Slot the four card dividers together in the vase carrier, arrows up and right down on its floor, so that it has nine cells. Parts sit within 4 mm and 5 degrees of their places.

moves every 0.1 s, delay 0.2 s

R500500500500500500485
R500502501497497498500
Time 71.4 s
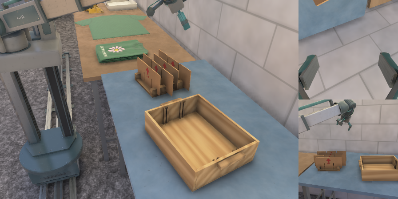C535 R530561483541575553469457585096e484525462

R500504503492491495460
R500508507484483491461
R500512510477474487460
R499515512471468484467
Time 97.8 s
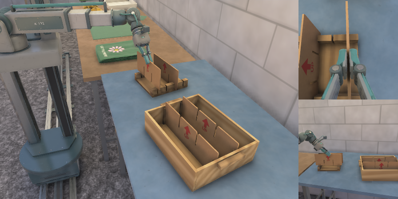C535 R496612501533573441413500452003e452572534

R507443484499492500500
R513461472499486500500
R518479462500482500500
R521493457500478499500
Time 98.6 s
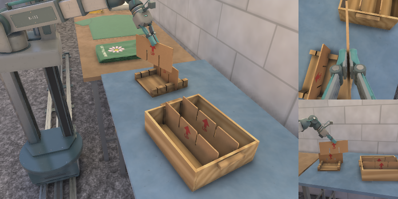C535 R503586485548573452429500430003e451549515

R521501455499477500500
R521501455499477499500
R521501455500477499500
R520502455500477499500
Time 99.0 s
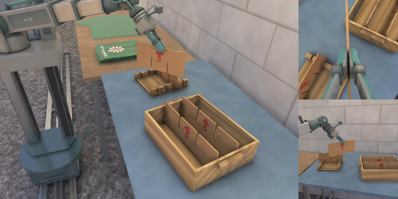C535 R510587470559574466450500413003e453550495

R520502455500477500500
R520502455499476500500
R520501455500476500500
R520501454500477500500
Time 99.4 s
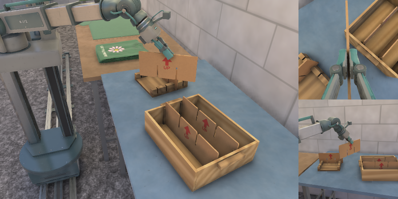C535 R517587455566573483475500403003e456550473

R520501454500477500500
R520501455500477500500
R520501455500477500500
R520502455500477500500
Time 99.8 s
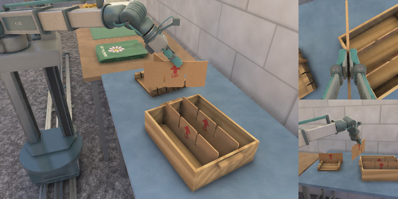C535 R524588439568573502502500400003e463550450

R519502455500477500500
R518504457500478499500
R517507461500480499500
R512513473500486500500
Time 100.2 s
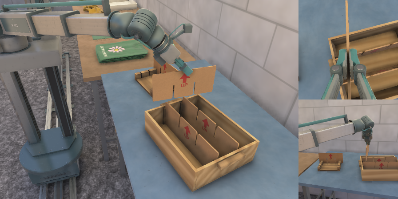C535 R531588424565573520529500404003e473550426

R507518485499492500500
R502515495
hold
hold
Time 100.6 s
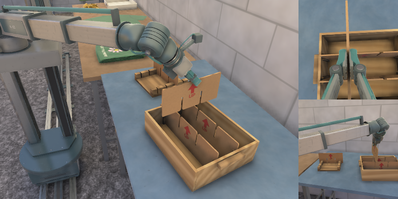C535 R535592413560573532547500412003e481553410

hold
hold
R500506500500500501500
R500511500500500502500
R500518500
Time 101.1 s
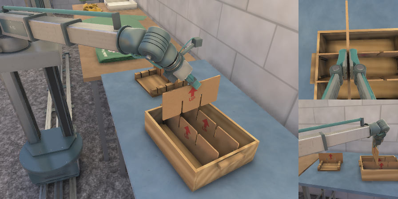C535 R535594413560573532547499412003e481555410

R500521500
R500524500
R500527500
R500528500
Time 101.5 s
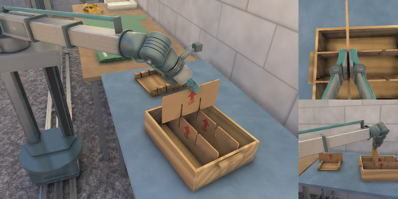C535 R535599413559574532547500412003e482559410

R500529500
R500529500
R500529500
R499529500
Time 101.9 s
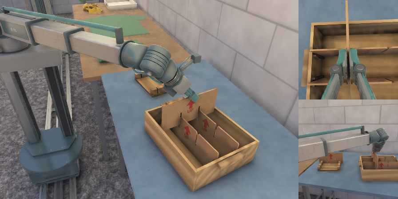C535 R535608413559574532547500412003e482567410

R499529500
R500525500
R500522500
R500515500
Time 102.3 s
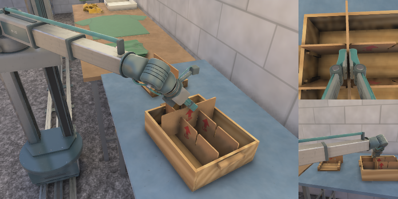C535 R535618413559574532547500412003e481576410

R500509500500500500512
hold
R500500500
hold
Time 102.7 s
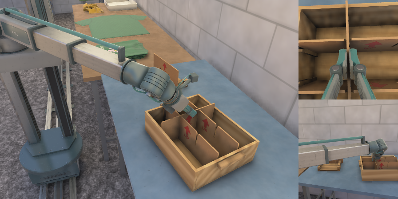C535 R535624413559574532547500412003e481581410

hold
hold
hold
hold
